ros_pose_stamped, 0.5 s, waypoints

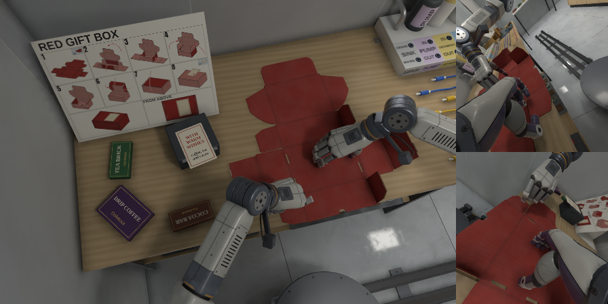R 510 -39 18, 0 0 -100, -2 100 0, 80, tips 15 -1 124, 21 94 125, 4 94 125, -13 95 121, -28 95 107. L 407 137 23, 0 -6 -100, -2 100 -6, 27, tips 16 -18 106, 16 -77 107, 6 -43 74, -10 -40 66, -21 -39 60. Base. Camera 251 338 921, 36 -9 -93, -23 -97 0
right_pose: {position: {x: 0.5096, y: -0.0386, z: 0.0178}, orientation: {x: 0.010, y: -1.000, z: 0.002, w: 0.002}}
right_gripper: {position: 0.0796}
right_thumb: {thumb_x: 0.0149, thumb_y: -0.0008, thumb_z: 0.1243}
right_index: {index_x: 0.0207, index_y: 0.0938, index_z: 0.1251}
right_middle: {middle_x: 0.0039, middle_y: 0.0937, middle_z: 0.1254}
right_ring: {ring_x: -0.0126, ring_y: 0.0951, ring_z: 0.1214}
right_little: {little_x: -0.0277, little_y: 0.0946, little_z: 0.1072}
left_pose: {position: {x: 0.4071, y: 0.1367, z: 0.0226}, orientation: {x: -0.012, y: 0.999, z: -0.032, w: 0.000}}
left_gripper: {position: 0.0273}
left_thumb: {thumb_x: 0.0163, thumb_y: -0.0177, thumb_z: 0.1065}
left_index: {index_x: 0.0161, index_y: -0.0765, index_z: 0.1074}
left_middle: {middle_x: 0.0063, middle_y: -0.0433, middle_z: 0.0740}
left_ring: {ring_x: -0.0097, ring_y: -0.0400, ring_z: 0.0661}
left_little: {little_x: -0.0212, little_y: -0.0390, little_z: 0.0596}
base: {forward: 0.0000, left: 0.0000, turn_left: 0.000}

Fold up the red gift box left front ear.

right_pose: {position: {x: 0.5087, y: -0.0392, z: -0.0007}, orientation: {x: 0.011, y: -1.000, z: 0.002, w: 0.002}}
right_gripper: {position: 0.0809}
right_thumb: {thumb_x: 0.0151, thumb_y: -0.0009, thumb_z: 0.1243}
right_index: {index_x: 0.0208, index_y: 0.0945, index_z: 0.1251}
right_middle: {middle_x: 0.0041, middle_y: 0.0966, middle_z: 0.1258}
right_ring: {ring_x: -0.0126, ring_y: 0.0950, ring_z: 0.1214}
right_little: {little_x: -0.0277, little_y: 0.0963, little_z: 0.1061}
left_pose: {position: {x: 0.4072, y: 0.1368, z: 0.0224}, orientation: {x: -0.012, y: 0.999, z: -0.032, w: 0.000}}
left_gripper: {position: 0.0284}
left_thumb: {thumb_x: 0.0161, thumb_y: -0.0166, thumb_z: 0.1064}
left_index: {index_x: 0.0159, index_y: -0.0772, index_z: 0.1072}
left_middle: {middle_x: 0.0063, middle_y: -0.0434, middle_z: 0.0745}
left_ring: {ring_x: -0.0097, ring_y: -0.0401, ring_z: 0.0657}
left_little: {little_x: -0.0210, little_y: -0.0390, little_z: 0.0600}
base: {forward: 0.0000, left: 0.0001, turn_left: 0.000}
